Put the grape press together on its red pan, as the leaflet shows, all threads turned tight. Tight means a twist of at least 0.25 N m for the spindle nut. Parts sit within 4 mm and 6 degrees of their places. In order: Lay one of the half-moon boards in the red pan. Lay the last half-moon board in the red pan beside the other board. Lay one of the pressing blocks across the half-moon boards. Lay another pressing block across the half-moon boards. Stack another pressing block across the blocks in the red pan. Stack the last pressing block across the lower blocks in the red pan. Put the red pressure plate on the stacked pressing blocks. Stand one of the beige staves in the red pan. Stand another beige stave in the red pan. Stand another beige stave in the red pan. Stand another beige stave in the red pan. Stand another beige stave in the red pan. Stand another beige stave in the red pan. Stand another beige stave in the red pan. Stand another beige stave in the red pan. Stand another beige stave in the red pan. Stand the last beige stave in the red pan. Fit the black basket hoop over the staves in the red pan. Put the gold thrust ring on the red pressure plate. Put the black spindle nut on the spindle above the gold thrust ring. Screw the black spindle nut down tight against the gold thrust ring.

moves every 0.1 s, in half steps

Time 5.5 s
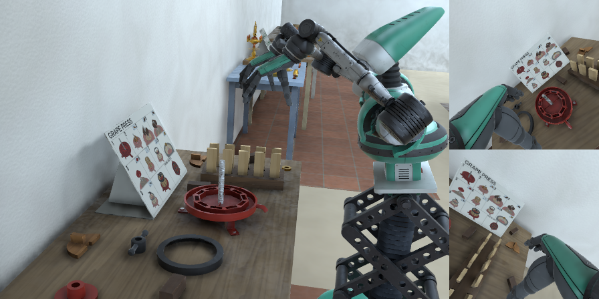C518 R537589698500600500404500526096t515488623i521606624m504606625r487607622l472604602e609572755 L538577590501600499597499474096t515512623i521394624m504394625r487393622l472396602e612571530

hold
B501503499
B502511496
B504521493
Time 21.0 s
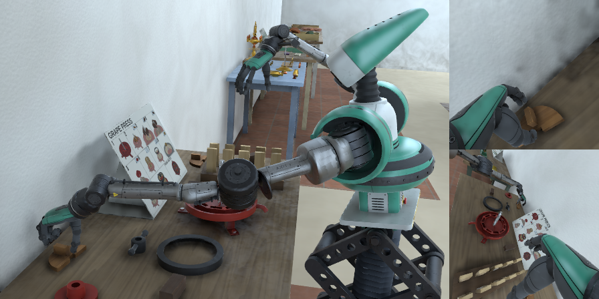C518 R536589680500600500422500438096t515488623i521606624m504606625r487607622l472604602e625579712 L405665535487599504594514468060t515491625i524416626m506416625r490460566l478461560e517612520

L500522500
L500512500
hold
hold
hold
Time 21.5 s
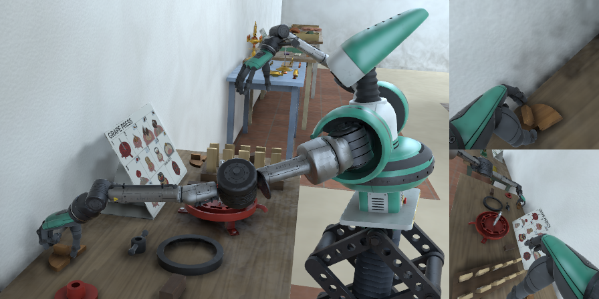C518 R536589680500600500422500438096t515488623i521606624m504606625r487607622l472604602e625579712 L405667535487599504594514468060t515491625i524416626m506416625r490460566l478461560e516613522

Lt500497500i500502500m500503500
Lt500491500i500508500m500508500
Lt500488500i500511500m500512500
Lt500489500i500512500m500512500
Lt500490500i500513500m500512500
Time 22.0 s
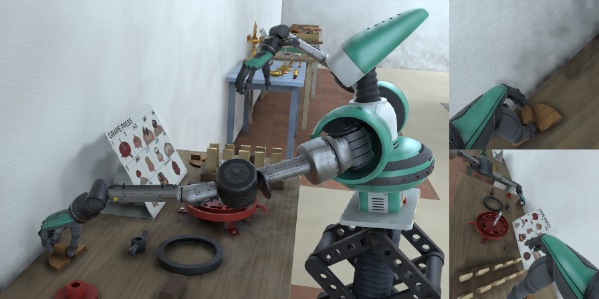C518 R535589680500600500422500438096t515488623i521606624m504606625r487607622l472604602e625579712 L405667535487599504594514468038t515480625i524427626m506427625r490460566l478461560e516613522

Lt500490500i500506500m500505500
Lt500498499i499501499m500501499
Lt501490497i499504498m500503498r500500498l501500498
Lt501485496i499508498m500507497r500500497
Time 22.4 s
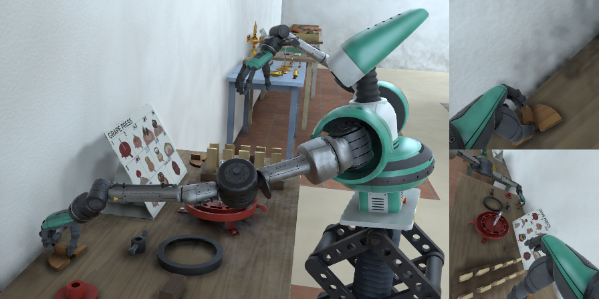C518 R536589680500600500422500438096t515488623i521606624m504606625r487607622l472604602e625579712 L405667535487599504594514468034t515479625i524429625m506430625r490460566l479461559e516613522

Lt501483496l501500497
Lt502483496i499511498m500507498r500500497
Lt503484496i498514497m500503500r500500497l501500497
Li498515496r500500497
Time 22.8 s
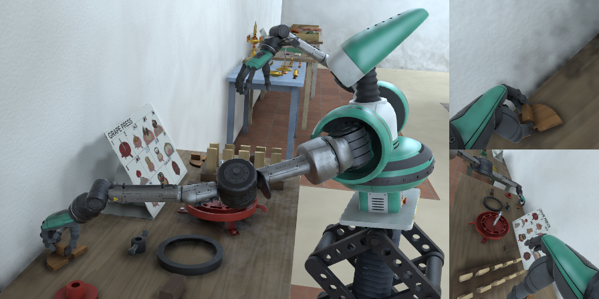C518 R535589680500600500422500438096t515488623i521606624m504606625r487607622l472604602e625579712 L405668535487599504594514468028t514475624i525428626m506436623r490460562l479461557e516613522

Lr500500497l500500498
L502496499500498500500t504484496r500499497l500500498
L504484499500496500500
L509472495500490500500i497515497r500499498l500499498
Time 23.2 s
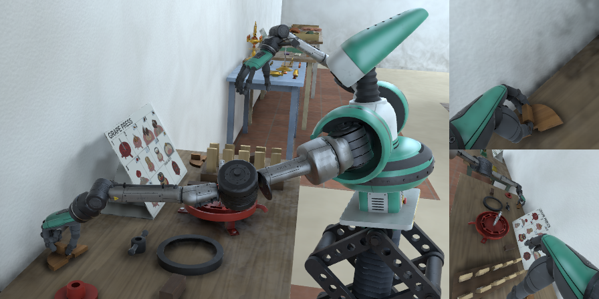C518 R535589680500600500422500438096t515488623i521606624m504606625r487607622l472604602e625579712 L405666534487599504594514469027t514475624i525429626m506437624r490459558l479461553e517613520

L523474487500478500500
L538482482500464500500
L549490478500452500500t504484496r499499499l500499499
L558494477500444500500
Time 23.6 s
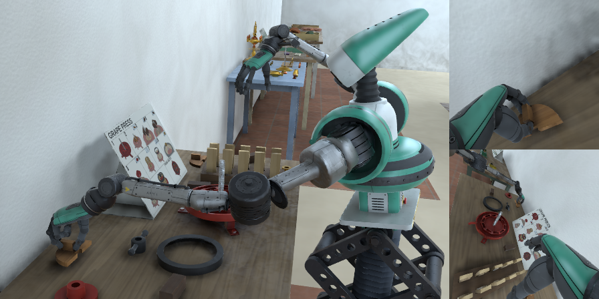C518 R535589680500600500422500438096t515488623i521606624m504606625r487607622l472604602e625579712 L412663531486599500599514493028t515475624i525428626m506437624r490459557l478459552e524615505

L561496474500438500500e530490449
L561498474502436499500m500499500r500498499l500499499e521490465
L560500472502436499500e517494477
L560502472499436498500
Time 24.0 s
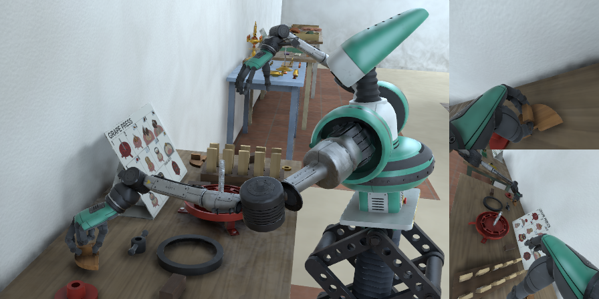C518 R536589680500600500422500438096t515488623i521606624m504606625r487607622l472604602e625579712 L426663525487599494592515537028t515475624i524428626m506437624r490457556l478458551e530614496

L559502470499436498500
L558504473501438497500
L553506477501444497500
L548508479499452498500
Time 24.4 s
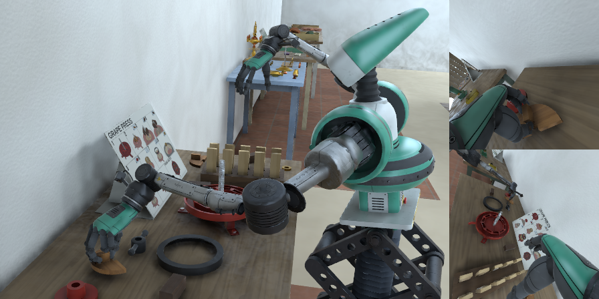C518 R536589680500600500422500438096t515488623i521606624m504606625r487607622l472604602e625579712 L438663519490599489567515573028t515475624i524428626m506437624r490457556l478458551e531614495

L536510483499462498500
L528512488499470496500
L515514495t504484496i497516496m500499501
L504512499501494497500
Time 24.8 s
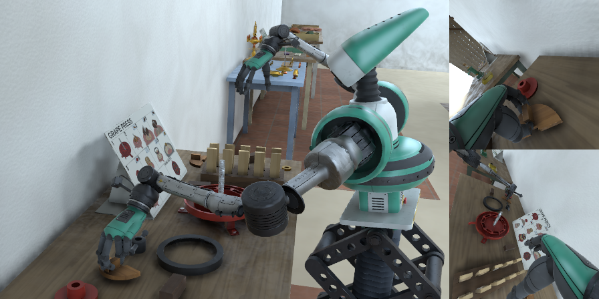C518 R536589680500600500422500438096t515488623i521606624m504606625r487607622l472604602e625579712 L444666516493599487550515585028t515475624i524428626m506437624r490457556l478458551e531616496

L500510500
L500508500
hold
hold
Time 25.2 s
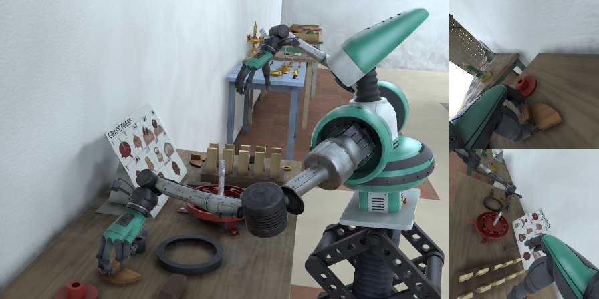C518 R536589680500600500422500438096t515488623i521606624m504606625r487607622l472604602e625579712 L444668516494599487550514586028t515475624i524428626m506437624r490457556l478458551e531617496

L500500500
hold
Lt503488497i499513497
Lt501496499i500504499
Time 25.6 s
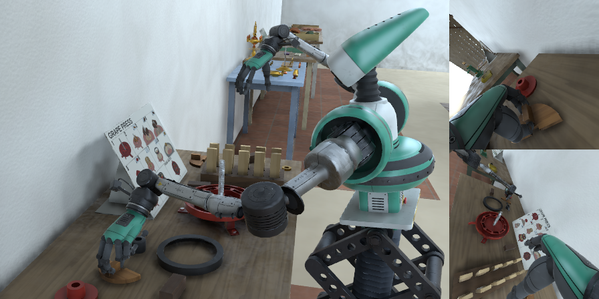C518 R536589680500600500422500438096t515488623i521606624m504606625r487607622l472604602e625579712 L444668516494599487550514586028t516476624i524428626m506436624r490457556l478458551e531617496

Lt500501500i500499500
Lt500501500i499499500m500498500
Lt500502500i499498500m500497500
Lt500502500i500498500m500497500
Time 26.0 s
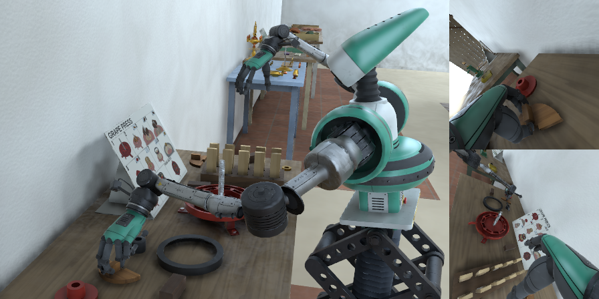C518 R536589680500600500422500438096t515488623i521606624m504606625r487607622l472604602e625579712 L444668516494599487550514586033t515478624i524425626m506434624r490457556l478458551e531617496

Lt500505500i500495499m500492500r500501501l500501501
Lt500509500i500493499m500487500r500500503
L500494500i500495500m500488501r500501505l501502505
L500472500500502500500t500504500i500498500r500503505l501501503
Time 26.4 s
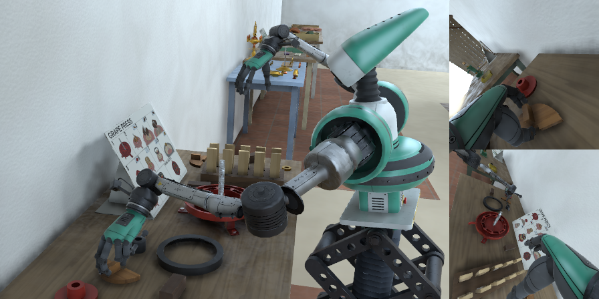C518 R535589680500600500422500438096t515488623i521606624m504606625r487607622l472604602e625579712 L444667516494599487550514585051t515486624i524419626m506421625r490458560l478460554e531617496

L500450500500508500500r500502506l501501506
L499448498502520499500i500501500r500500503
L501460497502532499500r500500502l500501504
L501470496504546499500r500500502
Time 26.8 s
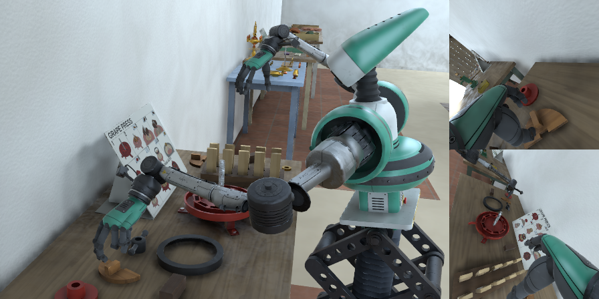C518 R536589680500600500422500438096t515488623i521606624m504606625r487607622l472604602e625579712 L444657516492599489564513575051t515486624i524420626m506420625r490459564l478461559e533612492

L499476496505558496500
L496484495504564494500
L496488495503566497500
L499494496503566497500
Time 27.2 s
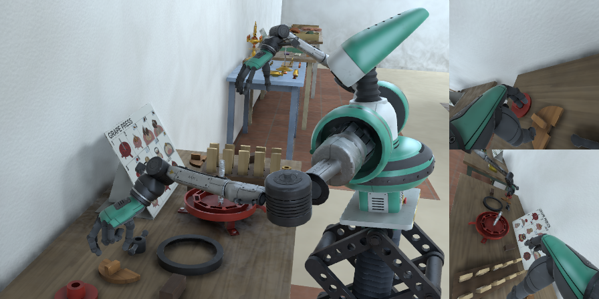C518 R536589680500600500422500438096t515488623i521606624m504606625r487607622l472604602e625579712 L443654515492600495592509539051t515486624i524420626m506420625r490459566l478461559e541603482

L499496496504566494500
L496500495504568492500
L496500495502568495500
L496502495501566496500
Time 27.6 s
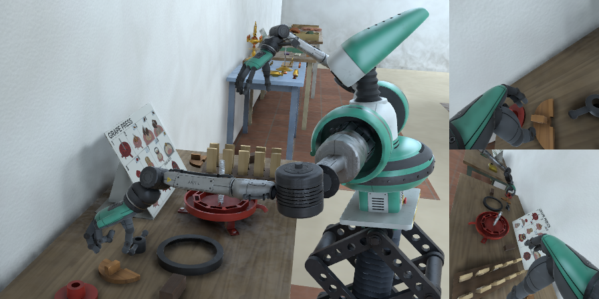C518 R536589680500600500422500438096t515488623i521606624m504606625r487607622l472604602e625579712 L443655515497600499599503490051t515486624i524420626m506420625r490459566l478461559e546597478

L496502495501564496500
L494504496501558496500
L495506498499552496500
L497510499499542498500
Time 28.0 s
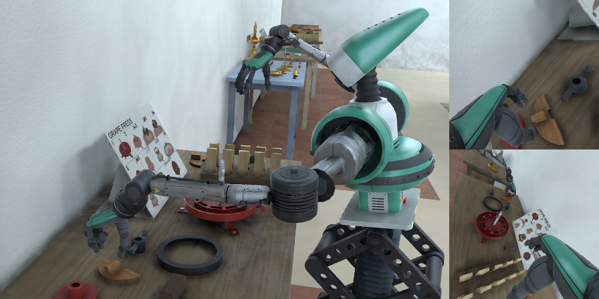C518 R536589680500600500422500438096t515488623i521606624m504606625r487607622l472604602e625579712 L442656514500600499587500451051t515486624i524420626m506420625r490459566l478461559e544600480

L500510500499530498500
L502508499499518498500e492504507
hold
hold
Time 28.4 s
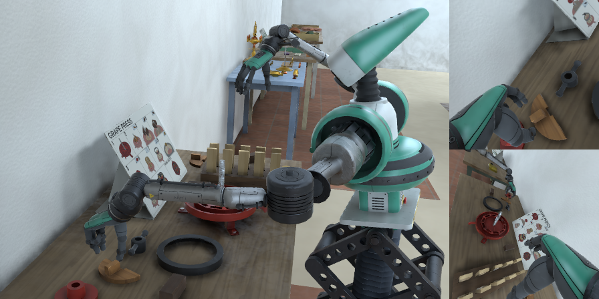C518 R536589680500600500422500438096t515488623i521606624m504606625r487607622l472604602e625578712 L442657514500600499582499442051t515486624i524420626m506420625r490459566l478461559e542601481

L500500500
hold
L500502500t500497500i500503500m501503500
L501516504t500495500i500505500m501505500
L503530508i500505500m500505500
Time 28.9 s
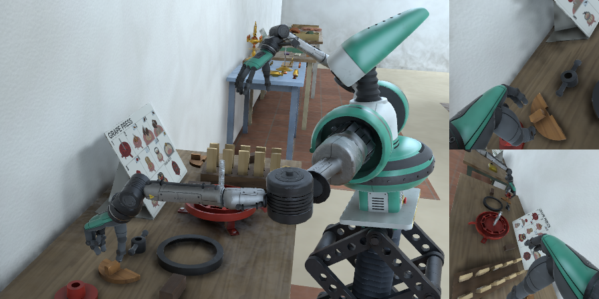C518 R536589680500600500422500438096t515488623i521606624m504606625r487607622l472604602e625579712 L442658514500600499582499442046t515484624i524422626m507423625r490459566l478461559e542602482

L503538508t500496500i500506500m500505500
L501538504t500496500m500504500
L500530500
L501522497i500502500
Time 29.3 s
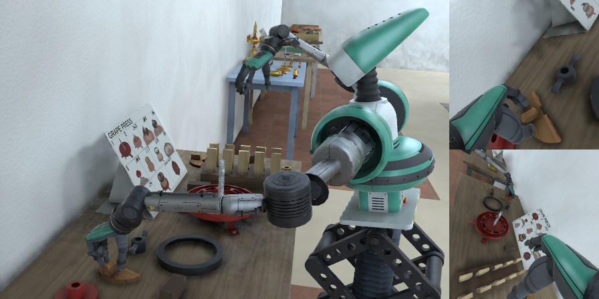C518 R535589680500600500422500438096t515488623i521606624m504606625r487607622l472604602e625579712 L442666515501600499582499442036t515479624i524428626m507428625r490459566l478461559e541604482

L502512499500502500500t500493499i500505499m500504499r500500498l501499498
Lt499500500i500501500m500501500r500501500l501500500
Lt500501500i500499500m500499500
hold
Lm500499500r500500501
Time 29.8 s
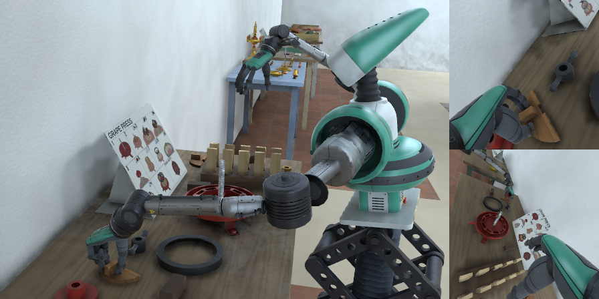C518 R536589680500600500422500438096t515488623i521606624m504606625r487607622l472604602e625579712 L442668515501600499581499442034t515478624i524429625m507428625r490460566l479461559e541605483

hold
Lt500496500i500505500m500505500
L500500500500498500500
Li500505500m500505500
Lt500497500i500505500m500505500
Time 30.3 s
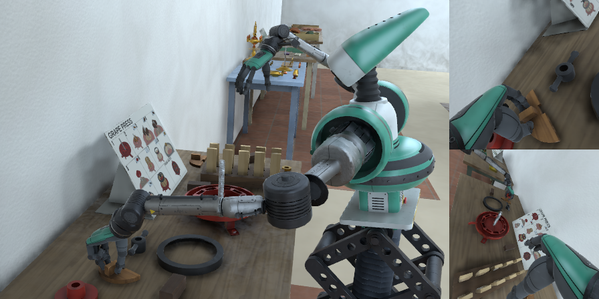C518 R536589680500600500422500438096t515488623i521606624m504606625r487607622l472604602e625579712 L442668515501600499582499442025t515474624i524434625m507434625r490460566l479461559e541604483

Lt500497500i500505500m500505500
Li500505500m500505500
Lt500497500i500506500m500505500
Lt500497500i500506500m500505500
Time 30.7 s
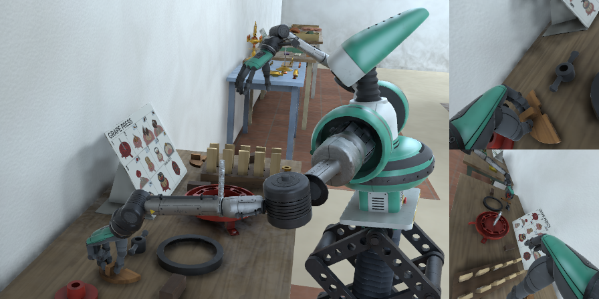C518 R536589680500600500422500438096t515488623i521606624m504606625r487607622l472604602e625579712 L442668515501600499582499442016t515471624i524441626m507440625r490460566l479461559e541604483

Lt500496501i500506500m500505500
Lt500501501i500501500m500505500
Lt500497499i499503499m500502499
Lt501489497i499506498m499504498r500499498l500499498
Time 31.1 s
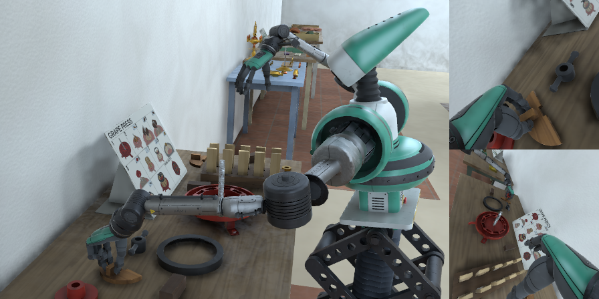C518 R536589680500600500422500438096t515488623i521606624m504606625r487607622l472604602e625579712 L442668515501600499582499442013t515472625i524443626m507443626r490460566l479461559e541604483

Lt501482494i498508497m499505496r500500497l500500497
Lt501482494i498509496m499507496r500500497
Lt502481494i498510496m500508496r500500497l501500497
L501484502r500500497
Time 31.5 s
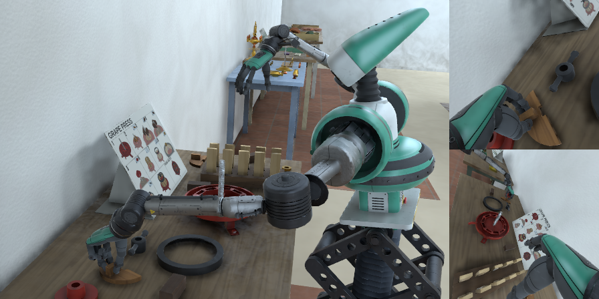C518 R535589680500600500422500438096t515488623i521606624m504606625r487607622l472604602e625579712 L442668515501600499582499442011t515470624i524444625m506443625r490460562l479461556e541604482

L504458505500504500500r500500497l501499498
L511438517500508500500i498510497m499508497r500500497l500500498
L522436537500514500500
L532442559500520500500r500499497l500500498
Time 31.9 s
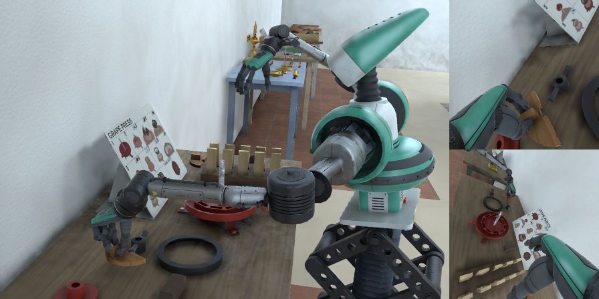C518 R536589680500600500422500438096t515488623i521606624m504606625r487607622l472604602e625578712 L446656521500600499577499436011t515470624i524444626m506443625r490460559l479461553e542601481

L543450578502528499500
L551458594502532499500
L556468601500536500500r499499499l500499499
L557474605500538500500
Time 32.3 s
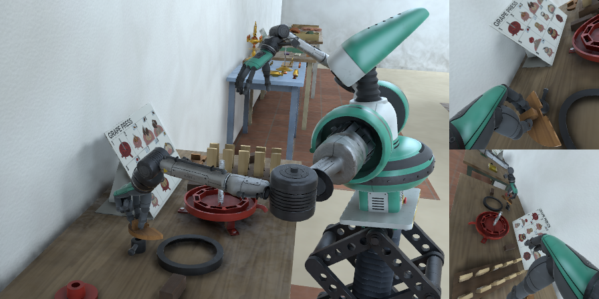C518 R536589680500600500422500438096t515488623i521606624m504606625r487607622l472604602e625578712 L455648538500600499562499422011t515470624i524444626m506443625r490459557l479460552e543599480

L558480609501538497500
L561486610501538497500r500499499l500499499
L560490608500538500500e473522525
L560490608500538500500
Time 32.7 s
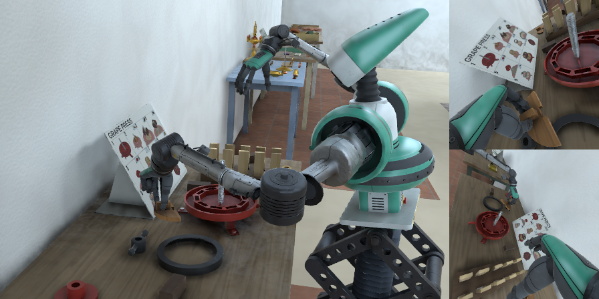C518 R535589680500600500422500438096t515488623i521606624m504606625r487607622l472604602e625579712 L469645563500600499535499406011t515470624i524444626m506443625r490458556l478459551e538603484

L560492608502538499500
L560494608502538499500
L562498607499538498500
L561500605499536498500
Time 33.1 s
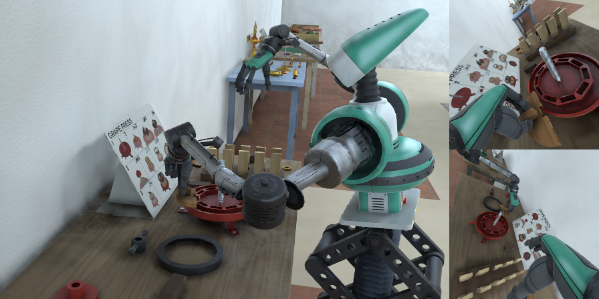C518 R536589680500600500422500438096t515488623i521606624m504606625r487607622l472604602e625579712 L482644586500600499507499400011t515470624i524444626m506443625r490458556l478458551e530611494

L559502600500534500500
L555506587502530499500e472520557
L547510570502526499500
L537516550500520500500
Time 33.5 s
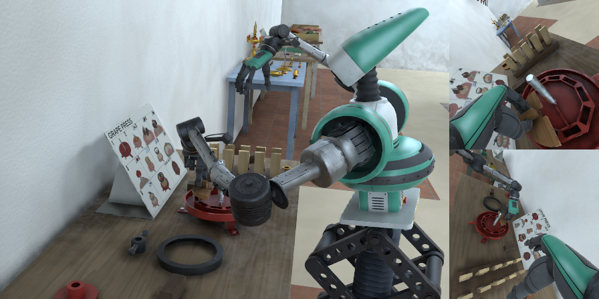C518 R535589680500600500422500437096t515488623i521606624m504606625r487607622l472604602e625578712 L492645602500600499488499401011t515470624i524444626m506443625r490458556l478458551e524616507

L531524533500512500500
L519520518502506499500
L508510505
hold
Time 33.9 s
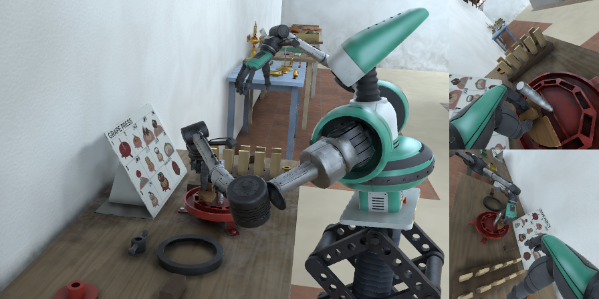C518 R535589680500600500422500438096t515488623i521606624m504606625r487607622l472604602e625578712 L496649607500600499482499402011t515470624i524444626m506443625r490458556l478458551e523619510

hold
L502498499
L503500501500498500500
L508500504502496499500
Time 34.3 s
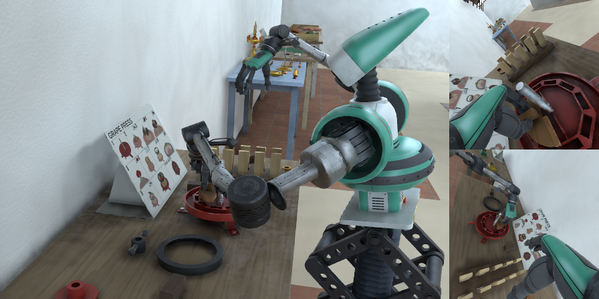C518 R536589680500600500422500438096t515488623i521606624m504606625r487607622l472604602e625578712 L497649607500600500483500402011t515470624i524444626m506443625r490458556l478458551e523619510

L510502503503496497500
L507506502503496497500
L505512502504496499500
L503514501
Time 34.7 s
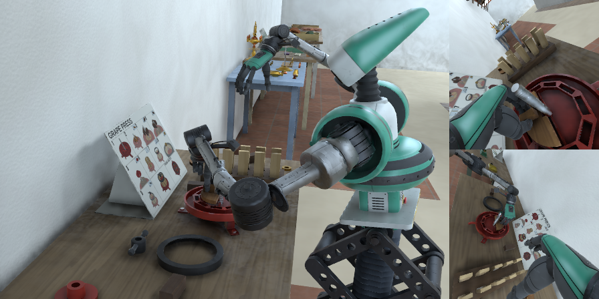C518 R536589680500600500422500438096t515488623i521606624m504606625r487607622l472604602e625578712 L498651608502600502486502401011t515470624i524444626m506443625r490458556l478458551e524619508

L500514500
L497512499t504481494r500499500
L498512501
L498512501
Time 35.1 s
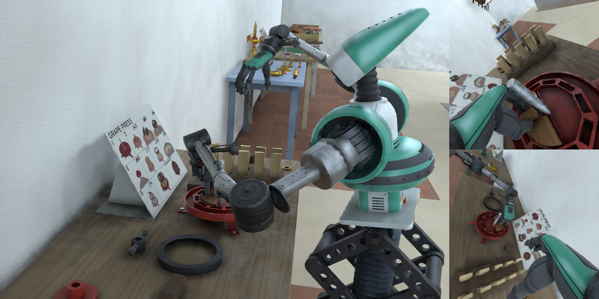C518 R536589680500600500422500438096t515488623i521606624m504606625r487607622l472604602e625578712 L498654608502600502486502401011t516470624i524444626m506444625r490457556l478458551e525620508

L500512500
L502512499
L504508499
hold
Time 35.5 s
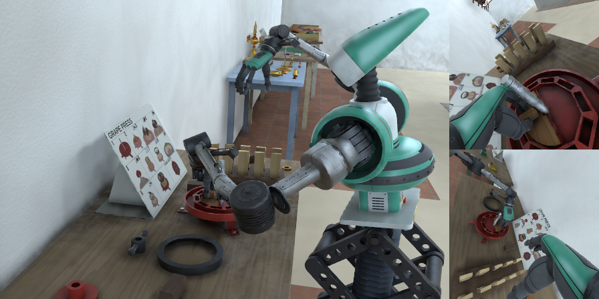C518 R536589680500600500422500438096t515488623i521606624m504606625r487607622l472604602e625578712 L498656608502600502486503401011t516470624i524444626m506444625r490457556l478458551e525621508

hold
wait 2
Ri501500500r500492501l500498501
Ri502500500m501500500r500462496l502480507
Ri502500500m502500500r502437471l505449498
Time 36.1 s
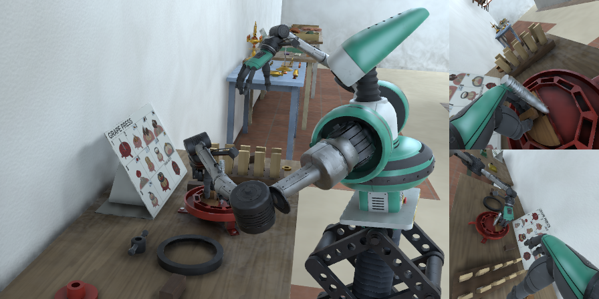C518 R536589680500600500422500438096t515488623i522605624m505606625r487580621l473591608e625578712 L498656607502600502486503401011t516470624i524444626m506444625r490457556l478458551e525621508

Rr502447450l507438471
Rr502475452l505459452
Rr501496474l502486463
Rl500501486
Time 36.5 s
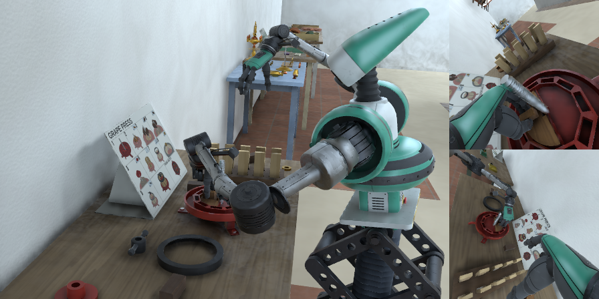C518 R536589680500600500422500438096t515488623i523606624m506606625r490540568l478538563e625578712 L498656607502600502486503401011t516470624i524444626m506444625r490457556l478458551e525621508

Rr500500498l501500498
R492508507500504500500t500505501i501491501m500494500r500500498l500501497 Lt501490497i499505498m500504498
R479526518498510501500t500511501i501486501m500489500 Lt501500500i500501500m500501500
R462548535497518503500t500511501i500486500m500488500l500501497 Lt500501500i500499500m500499500
